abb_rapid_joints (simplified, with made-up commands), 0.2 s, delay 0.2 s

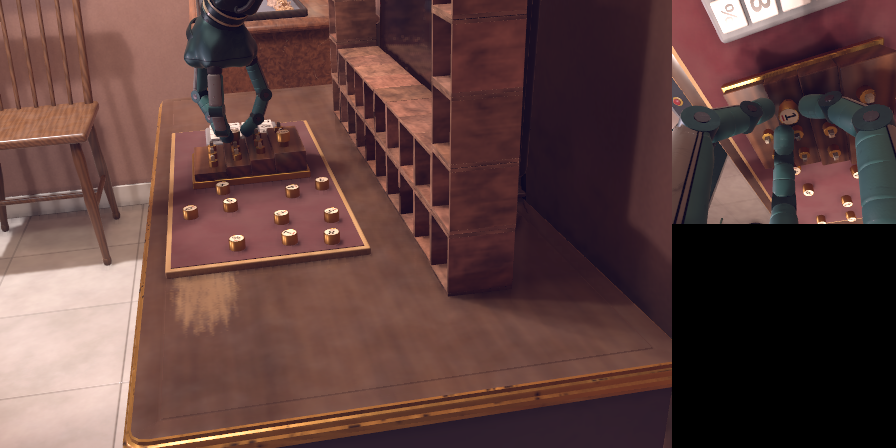R joints 41 16 67 34 -104 61, 380 -178 820, 0 0 -100, -16 -99 0, 22, tips 0 -18 151, 20 12 151, -14 8 151. Torso joints 804. Base. Camera -482 -825 1143, 80 45 -41, 47 -88 -5
MoveAbsJ [40.5,15.5,67.2,34.3,-103.5,60.6], v10, fine, tool0;
g_MoveTo 21.5;
Set_thumb [0.0,-17.6,151.3];
Set_index [20.1,11.6,151.3];
Set_middle [-14.2,8.2,151.2];
Set_torso [803.6];
Set_base [0.0,0.0,0.0];

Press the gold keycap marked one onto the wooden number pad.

MoveAbsJ [40.6,15.4,68.8,34.5,-104.7,61.4], v40, fine, tool0;
g_MoveTo 33.1;
Set_thumb [0.0,-21.7,151.9];
Set_index [26.2,15.2,153.4];
Set_middle [-19.2,11.2,152.2];
Set_base [-0.2,0.0,0.0];
